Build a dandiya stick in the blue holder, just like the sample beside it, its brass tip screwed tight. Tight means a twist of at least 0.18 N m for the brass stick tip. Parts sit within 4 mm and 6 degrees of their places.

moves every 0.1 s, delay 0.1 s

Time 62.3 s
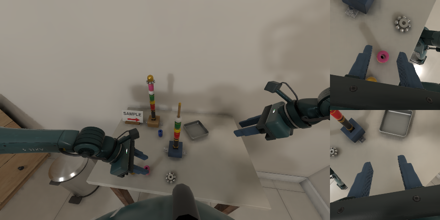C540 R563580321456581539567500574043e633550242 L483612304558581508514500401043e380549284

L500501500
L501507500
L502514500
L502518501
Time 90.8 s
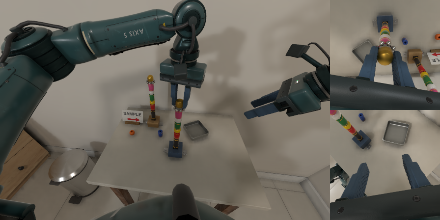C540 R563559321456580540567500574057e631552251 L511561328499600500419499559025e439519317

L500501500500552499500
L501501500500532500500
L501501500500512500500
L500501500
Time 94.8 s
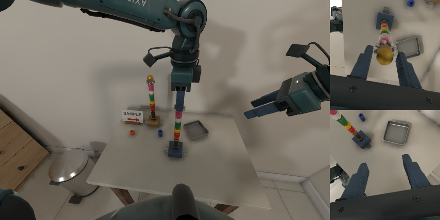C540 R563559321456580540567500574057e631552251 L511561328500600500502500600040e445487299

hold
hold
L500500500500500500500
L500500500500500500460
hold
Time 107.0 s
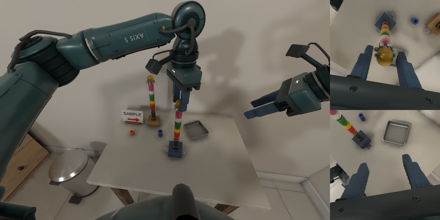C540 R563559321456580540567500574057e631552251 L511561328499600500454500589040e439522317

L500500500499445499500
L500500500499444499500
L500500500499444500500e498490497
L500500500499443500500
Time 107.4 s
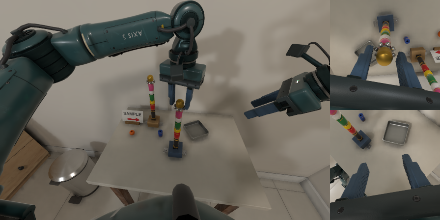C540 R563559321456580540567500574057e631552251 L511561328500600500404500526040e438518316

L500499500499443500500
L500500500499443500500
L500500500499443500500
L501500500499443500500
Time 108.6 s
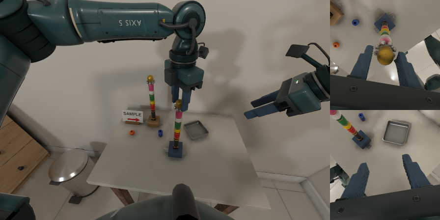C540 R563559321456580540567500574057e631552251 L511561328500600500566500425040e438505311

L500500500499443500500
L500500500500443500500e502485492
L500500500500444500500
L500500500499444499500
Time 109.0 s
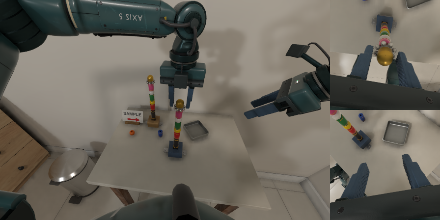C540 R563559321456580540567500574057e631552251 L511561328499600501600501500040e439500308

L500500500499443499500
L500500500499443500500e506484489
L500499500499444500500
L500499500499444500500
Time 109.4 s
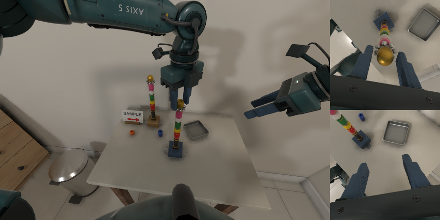C540 R563559321456580540567500574057e631552251 L511561328500600500566500575040e441493304

L500500500499443500500
L501500500499447500500
L501500500500467500500
L500500500
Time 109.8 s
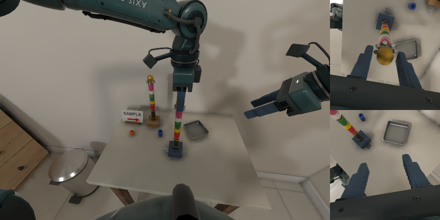C540 R563559321456580540567500574057e631552251 L511561328499600500501500600040e444488300

L499500500500498500500
hold
L500500500
L500500500500501500492
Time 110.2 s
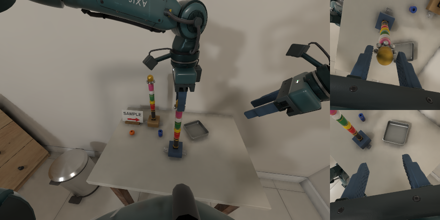C540 R563559321456580540567500574057e631552251 L511561328499600500499500600040e444488300

hold
hold
L500500500500500500492
hold
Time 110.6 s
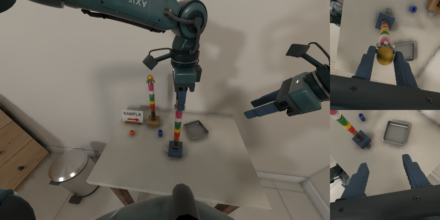C540 R563559321456580540567500574057e631552251 L511561328499600500499500600026e444488300

L500500500500500500492
hold
L500500500500500500492
L500500500500504500500
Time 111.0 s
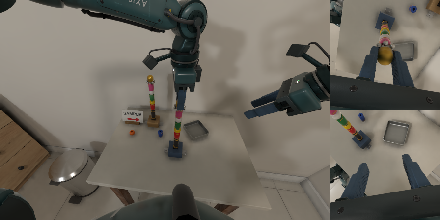C540 R563559321456580540567500574057e631552251 L511561328499600500499500600024e444488300

L500500500500524500500
L500500500500546500500
L500500500501556500500
L500500500501558500500
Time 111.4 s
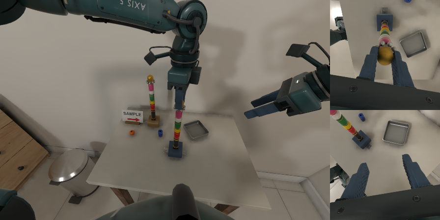C540 R563559321456580540567500574057e631552251 L511561328500600500554500584024e441493304

L500500500501558500500
L500500501501558500500e495512508
L500500501501559500500
L500500500501559499500
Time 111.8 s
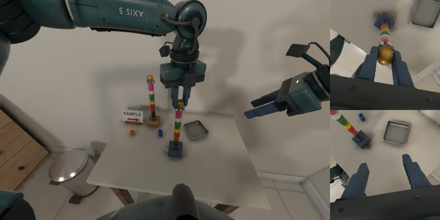C540 R563559321456580540567500574057e631552251 L511561328499600500599501513024e439499308

L500500500501558499500
L500500500501558499500
L501501500501558499500e497511505
L501501500501559499500
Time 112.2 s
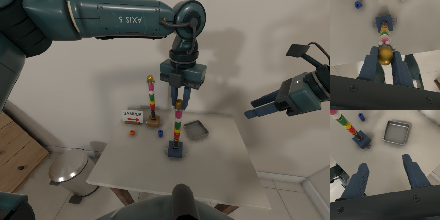C540 R563559321456580540567500574057e631552251 L511561328500600500573500432024e438505311

L500501500501559500500
L500501500501558500500
L500501500501558500500
L500501500501559500500e499509504
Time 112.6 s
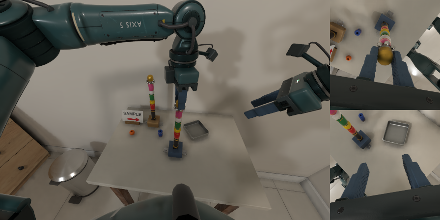C540 R563558321456580540567500574057e631552251 L511561328500600500495500400024e438510314

L500501500501559500500
L500501500501559500500
L500501500501559500500
L500501500501560500500
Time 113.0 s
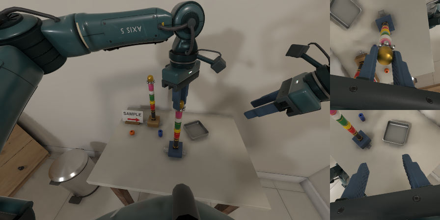C540 R563559321456580540567500574057e631552251 L511561328500600499421500439026e438515315

L500501500501560500500
L500501500501556500500e500507502
L500501500501536500500
hold
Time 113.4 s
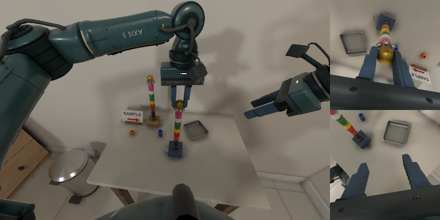C540 R563559321456580540567500574057e631552251 L511561328500600500400500507025e438518316

hold
L500500500500502499500
hold
hold
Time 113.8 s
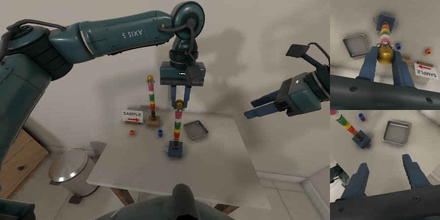C540 R563559321456580540567500574057e631552251 L511561328500600500400500510025e438518316

L501500499500501500525
hold
L500500500
hold
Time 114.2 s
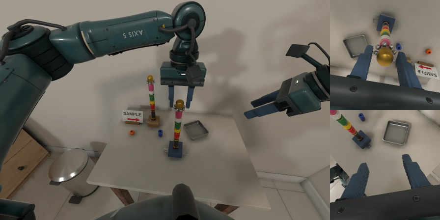C540 R563559321456580540567500574057e631552251 L511561328500600500401500510049e438518316

hold
hold
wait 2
L500489500
L498478500
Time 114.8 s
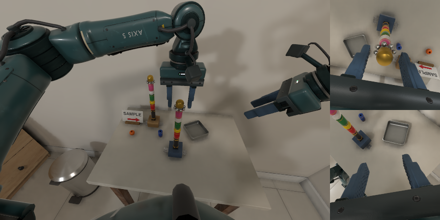C540 R563559321456580540567500574057e631552251 L511560328500600500401500510050e438517316

L488477499
L474484499
L459493499
L450500498
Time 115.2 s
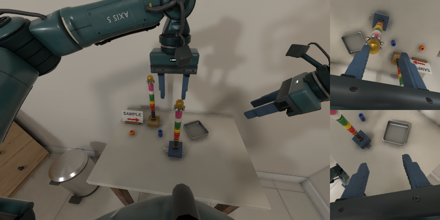C540 R563559321456580540567500574057e631552251 L501553328500600500401500510050e429515314

L447503498e450504486
L447503499e450496479
L455502499e459497480
L466502498e470502485
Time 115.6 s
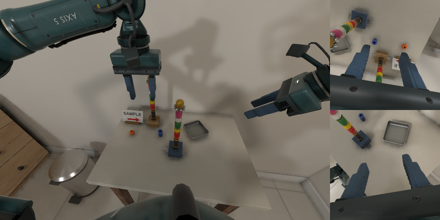C540 R563559321456580540567500574057e631552251 L479554327500600500401501510050e409516307

L482501499
L494500500
hold
hold
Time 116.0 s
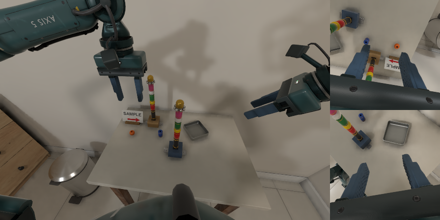C540 R563559321456580540567500574057e631552251 L474554327500600499401500510050e404516304

hold
hold
hold
hold
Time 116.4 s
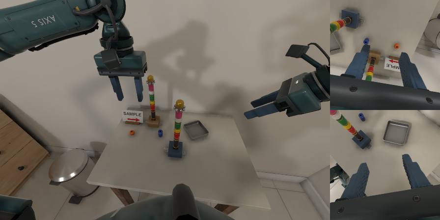C540 R563559321456580540567500574057e631552251 L474554327500600499401500510050e405516305

hold
hold
hold
hold
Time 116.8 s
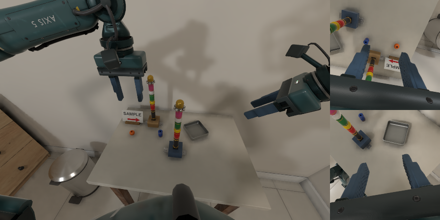C540 R563559321456580540567500574057e631552251 L474554327500600499401500510050e405516305

done
